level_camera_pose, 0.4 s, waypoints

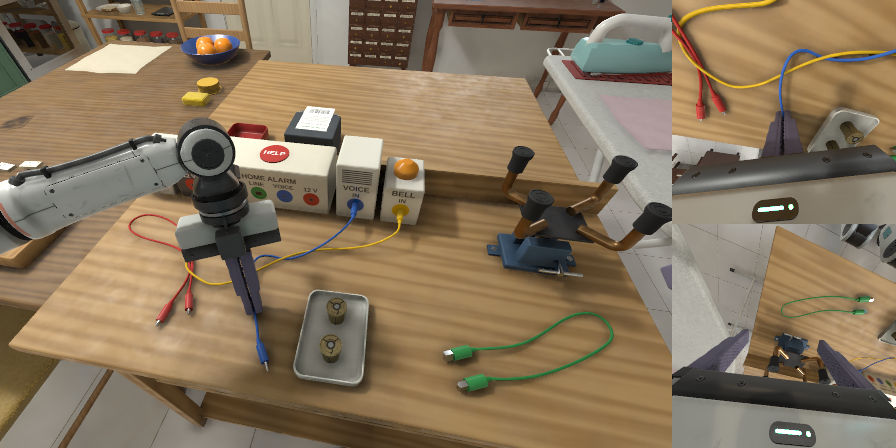R 422 277 187, -1 94 34, -100 0 -3, 128. L -134 467 259, 9 96 -28, 96 0 29, 3. Base. Head 10 47. Camera 487, 0 73 68, 100 0 0
R605569297499594534400500497128 L466617315509596472596500529003 B500500500 E500500

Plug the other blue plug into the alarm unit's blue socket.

R605569297498594535400500496128 L463618316509596472596500529027
